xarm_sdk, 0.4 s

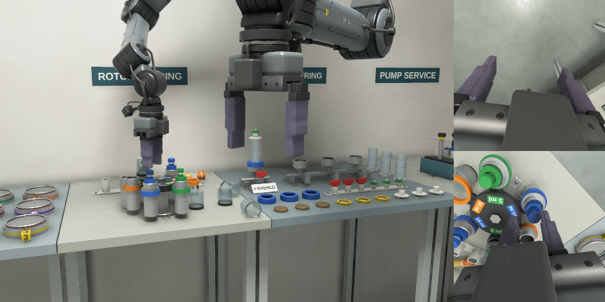R 299 -255 167, 0 -2 -100, 93 36 -1, 34. L 505 294 301, 0 0 -100, 0 -100 0, 94. Base. Camera 957 655 394, -71 -68 -18, -69 72 0
right.set_servo_cartesian([299.3, -255.2, 167.4, -179.7, 1.3, 110.9])
right.set_gripper_position(305)
left.set_servo_cartesian([505.4, 294.1, 301.0, 180.0, 0.0, 0.0])
left.set_gripper_position(850)
base.move(0.0, 0.0, 0.0)

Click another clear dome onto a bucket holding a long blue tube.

right.set_servo_cartesian([219.3, -241.7, 180.5, -179.6, 0.6, 110.9])
right.set_gripper_position(568)
left.set_servo_cartesian([504.9, 294.4, 300.8, 180.0, 0.0, 0.0])
